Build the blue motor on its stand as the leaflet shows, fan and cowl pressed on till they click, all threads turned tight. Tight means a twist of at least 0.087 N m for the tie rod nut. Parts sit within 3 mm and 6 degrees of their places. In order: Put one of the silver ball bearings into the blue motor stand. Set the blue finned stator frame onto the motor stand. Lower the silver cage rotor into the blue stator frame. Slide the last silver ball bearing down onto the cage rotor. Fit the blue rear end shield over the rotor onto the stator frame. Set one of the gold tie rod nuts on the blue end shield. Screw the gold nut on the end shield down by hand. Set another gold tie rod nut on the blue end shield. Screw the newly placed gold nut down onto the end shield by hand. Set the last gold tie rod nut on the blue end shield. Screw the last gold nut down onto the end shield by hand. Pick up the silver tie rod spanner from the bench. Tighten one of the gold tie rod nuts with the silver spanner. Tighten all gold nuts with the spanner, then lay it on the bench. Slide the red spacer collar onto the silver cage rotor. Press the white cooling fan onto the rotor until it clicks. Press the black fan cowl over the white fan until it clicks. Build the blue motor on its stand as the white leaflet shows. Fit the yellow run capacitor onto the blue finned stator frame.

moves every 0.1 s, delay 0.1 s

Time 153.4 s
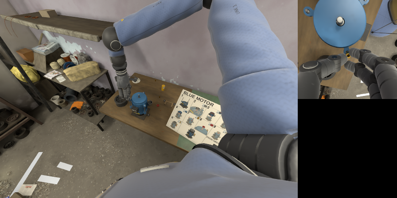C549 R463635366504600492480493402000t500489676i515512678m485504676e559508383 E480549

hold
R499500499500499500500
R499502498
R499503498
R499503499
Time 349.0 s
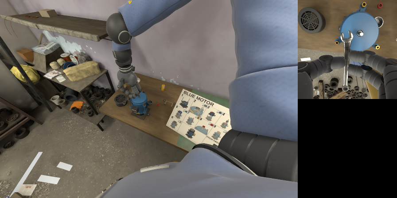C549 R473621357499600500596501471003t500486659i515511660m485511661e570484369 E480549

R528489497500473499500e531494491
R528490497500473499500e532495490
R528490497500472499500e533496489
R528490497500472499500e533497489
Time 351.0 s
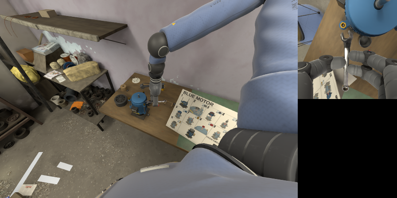C549 R508638355500600500496500600003t500486659i515511660m485511661e602505370 E480549

hold
hold
hold
hold
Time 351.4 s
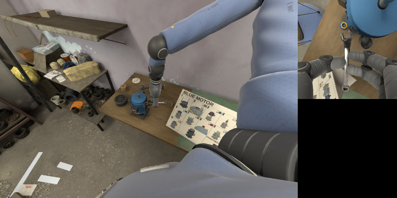C549 R508639356500600500496500600003t500486659i515511660m485511661e603505371 E480549

R498500498500501500500
R497501496500503500500t500503497i500497499
R497501496501504500500
R498501496501503501500
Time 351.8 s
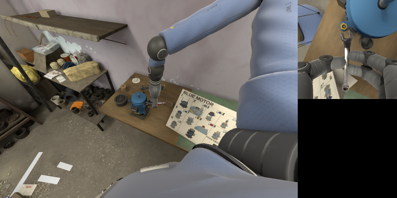C549 R507640355500600500500500600003t500485659i515511660m485511661e601506372 E480549

R498500496500502501500
R498499497
R497499498
hold
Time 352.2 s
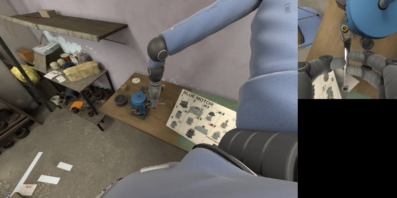C549 R507640354499600500502500600003t500485659i515511660m485511661e601506372 E480549

R498499498
R498498498
hold
R497498498
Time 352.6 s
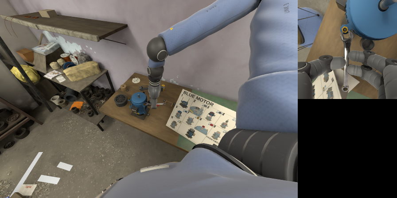C549 R506640354499600500502500600004t500485659i515511660m485511661e601506372 E480549

R499499499
hold
hold
hold
hold
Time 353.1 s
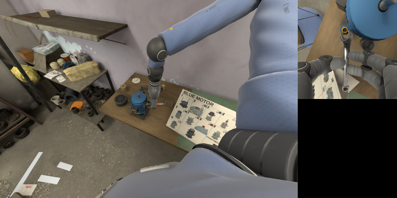C549 R506640354499600500502500600004t500485659i515511660m485511661e601506372 E480549

hold
R499498499500499499500
R499498500500498499500
R499499500500498499500
R499499500
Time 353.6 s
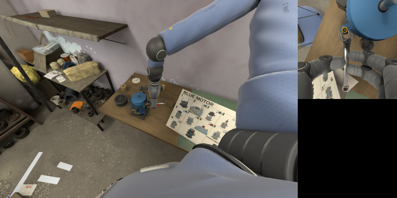C549 R506640355500600500499500600004t500485659i515511661m485511661e600506372 E480549

R498499499
R498498498
R498498497
hold
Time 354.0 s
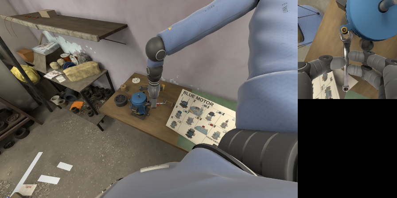C549 R506640355501600500499500600003t500485658i515511661m485511661e599506372 E480549

hold
R499499498
hold
hold
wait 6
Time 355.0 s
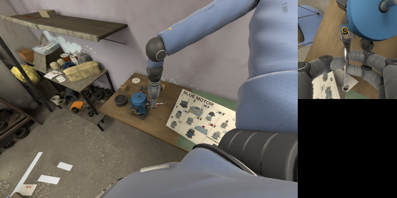C549 R506640354500600500499500600003t500485658i515511660m485511661e600506372 E480549

R498498499
hold
R498498498
R498499497500500501500
R498499497
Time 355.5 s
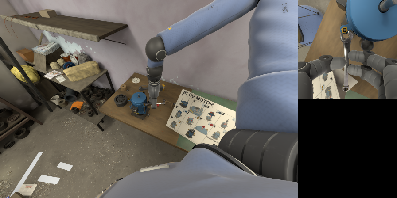C549 R506640354500600500499500600003t500485658i515511660m485511661e600506372 E480549

hold
R498498498
R497498498
hold
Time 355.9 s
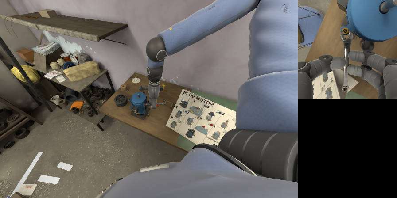C549 R506640354500600500499500600003t500485658i515511660m485511661e600506372 E480549

R497499498
R496499498
R495499497
R495499497t500503499m500497498
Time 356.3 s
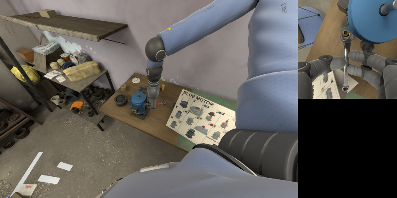C549 R505640354500600500499500600003t500485658i515511660m485511661e598506373 E480549

R495498497
R497498498
R500499499
R500499499
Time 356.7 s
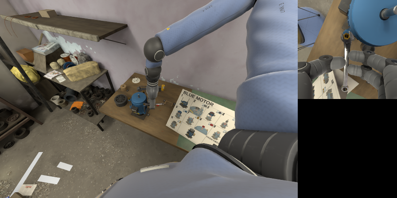C549 R504640354500600500499500600003t500485659i515511661m485511661e598506373 E480549

hold
hold
hold
hold
hold
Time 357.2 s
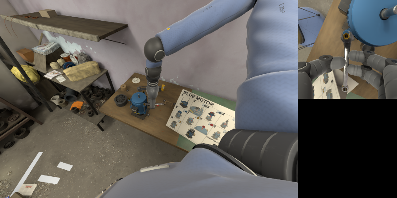C549 R504640354500600500499500600003t500485659i515511661m485511661e598506373 E480549

R499498497500504500500
R499498495500507500500
R500499494500509500500
R500499494500510500500
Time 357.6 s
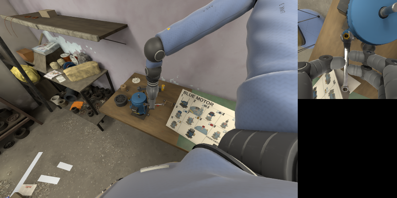C549 R504640353500600500506500600003t500485659i515511661m485511660e598506373 E480549

R499498499500498500500
hold
hold
hold
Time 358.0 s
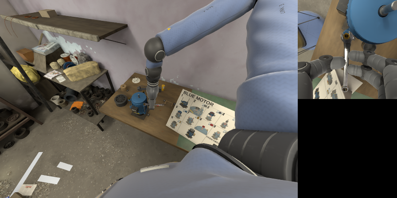C549 R504640353499600500507500600003t500485659i515511661m485511660e598507373 E480549

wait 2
R500500498500503500500
R500500497501506500500
hold
R499499498500501499500
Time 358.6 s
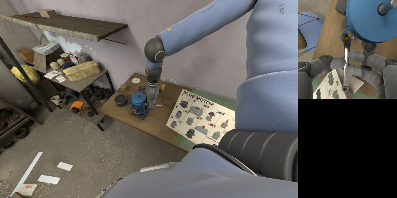C549 R504640352499600500512500599003t500485659i515511661m485511661e598507374 E480549

hold
hold
R499499498500501500500
R499499497500504500500
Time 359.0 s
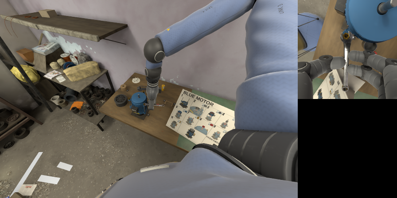C549 R504640352500600500512500599003t500485659i515511660m485511661e598507374 E480549

R499498495500508500500
R499498494500509500500e502500499
R498499494500509500500e500498499
R498499494500510500500e502501500
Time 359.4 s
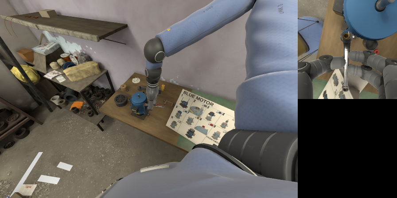C549 R504640351500600500523500597003t500485659i515511661m485511661e597506374 E480549

R499499499500500500500e504502499
Re505503499
hold
hold
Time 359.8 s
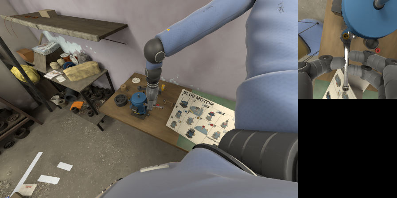C549 R504640351500600500525500597003t500485659i515511660m485511661e597506374 E480549

hold
hold
R500498497500503500500
R499497495501505500500
R499498496501504500500
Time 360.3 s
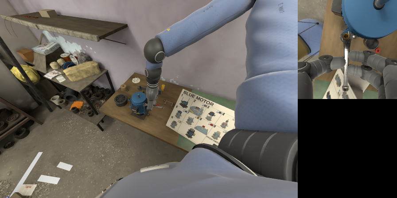C549 R504640350500600500527500596003t500485659i515511661m485511660e597506374 E480549

hold
hold
R499498496500503500500
R499498495500506500500
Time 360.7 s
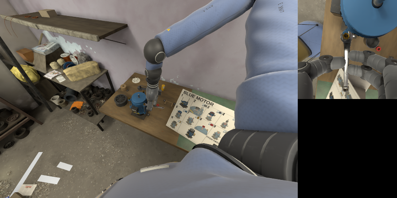C549 R504640350500600500530500595003t500485659i515511661m485511660e596506374 E480549

R499498495500507500500
R499498495500506500500
R499499496500504500500
hold
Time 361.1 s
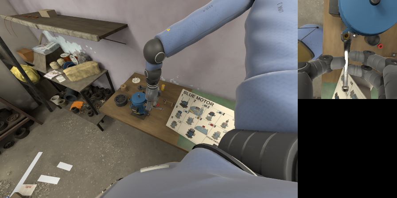C549 R503640348500600500539500592003t500485659i515511661m485511660e596506374 E480549

hold
R499498497500503500500
R499498495500506500500
R499499495500507500500
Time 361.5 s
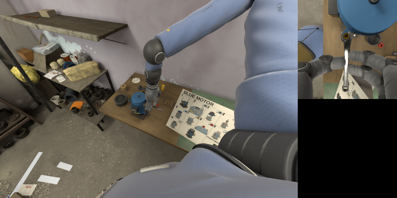C549 R503640348500600500543500591003t500485659i515511661m485511660e595506374 E480549

R499499495500506500500
R499499496500504500500
hold
hold
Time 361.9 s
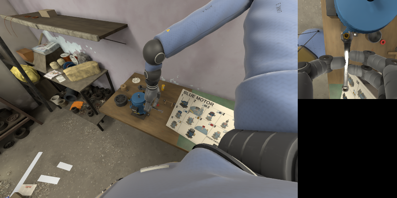C549 R503640347500600500549500587003t500485659i515511661m485511661e595506374 E480549

R499498497500502500500
R499498496500504500500
R498499495500505500500e502500500
R498499495500505500500e502500500
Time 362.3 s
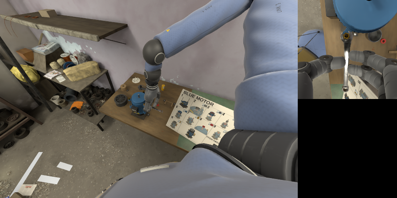C549 R503640347500600500553500585003t500485659i515511661m485511660e594506374 E480549

R499498496500503500500e504501500
hold
hold
hold
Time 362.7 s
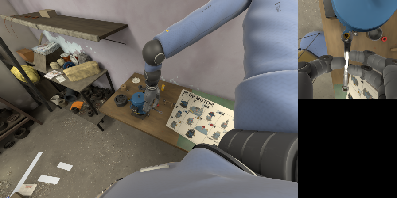C549 R502640346500600500556500583003t500485659i515512661m485511660e594506374 E480549

R499499497501503500500
R498499496501506500500
R498499495500506500500
R498499496500505500500
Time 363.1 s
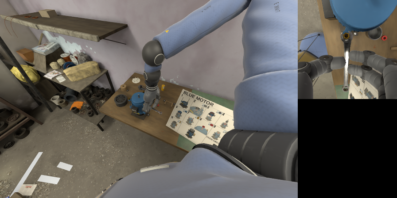C549 R502640346500600501560500580003t500485659i515511661m485511660e593506375 E480549

R499499497500504500500
R499499497
hold
hold
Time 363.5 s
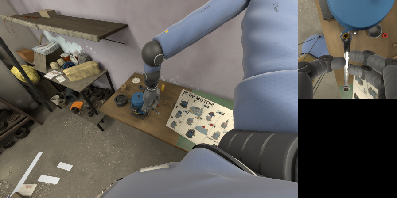C549 R502641345500600500564500577004t500485659i515511661m485511661e593506375 E480549

R498499497500502500500
R498499496500504500500
R497499495500505500500
R497499495500505500500
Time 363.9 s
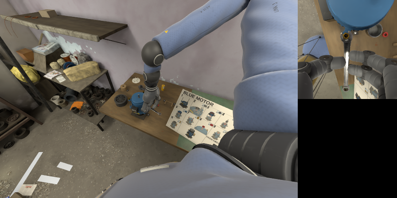C549 R501641345500600501567500575004t500485659i515511661m485511661e592506375 E480549

hold
hold
hold
R498499497499502500500
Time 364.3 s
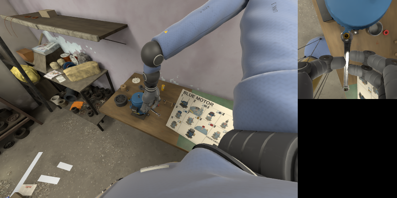C549 R501641344500600501569500572003t500486659i515512661m485511661e591506375 E480549

R497499496499504500500
R497499496500505499500
R497499496500505499500
R498499496500503500500e503500499
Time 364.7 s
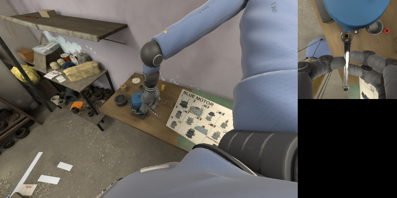C549 R501641344500600500574500568003t500486659i515512661m485511661e590506376 E480549

hold
R499499498
hold
hold
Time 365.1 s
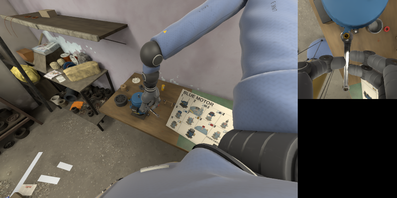C549 R501640344500600500575500566003t500486659i515512661m485511661e590505376 E480549

R498499497500502500500
R497499497500504500500
R497499496500505500500
R497499496500505500500
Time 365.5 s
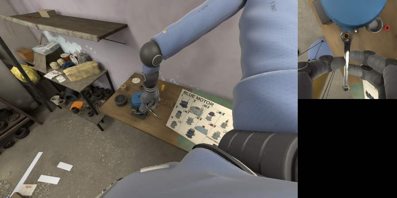C549 R500640343500600500578500563003t500486659i515512661m485512661e589505376 E480549

hold
R498499498500501500500
hold
hold
R498498497500502500500
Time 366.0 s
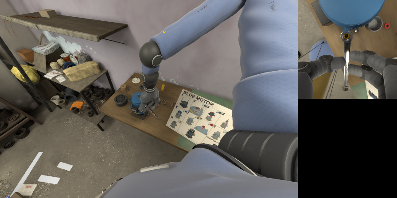C549 R500640343500600500580500561003t500486659i515512661m485512661e589505376 E480549

R497498497500504500500
R497499497500505500500
R497499497500505500500
R497499497500503500500
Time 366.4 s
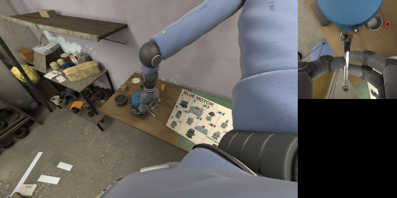C549 R499640343500600500583500556004t500486659i515511661m485512661e588505376 E480549

hold
hold
R498499497500502500500
R497499497500504500500
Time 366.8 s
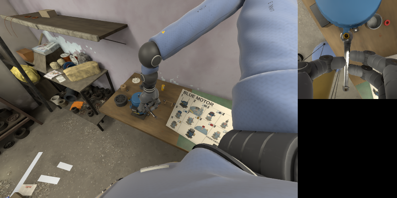C549 R499640342500600500584500554004t500486659i515512661m485512661e588505376 E480549

R497499496500505500500
R497498496500505500500
R497499497500503500500
hold
